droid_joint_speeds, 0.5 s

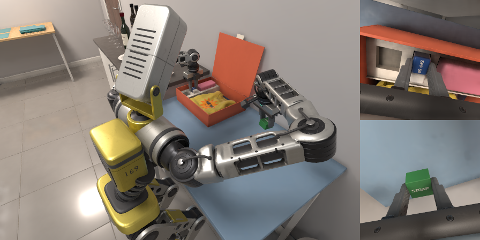R joints 121 41 -110 102 -82 83 -106, 486 -194 158, 26 -8 -96, 29 96 0, 39. L joints 95 47 -94 71 93 -91 -73, 540 328 67, 1 0 -100, 99 -12 1, 27. Torso joints 294. Base. Camera -163 -480 687, 46 63 -63, 79 -62 -4

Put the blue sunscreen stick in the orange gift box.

[0.00, 0.00, 0.00, 0.00, 0.00, 0.00, 0.00, 0.69, 0.00, -0.01, 0.00, -0.02, 0.01, -0.01, -0.01, 0.62, 0.000, 0.000, 0.000, 0.000]
